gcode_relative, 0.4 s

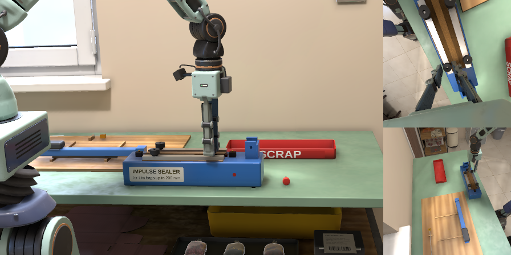R 355 -401 104, 0 1 -100, 99 -12 0, 30. Base. Camera -1110 -613 504, 96 17 -23, 16 -99 -5

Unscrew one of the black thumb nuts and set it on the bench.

G91 G1 X0.0 Y-0.2 Z-0.9 A-0.5 B0.1 C-47.9 S30.4
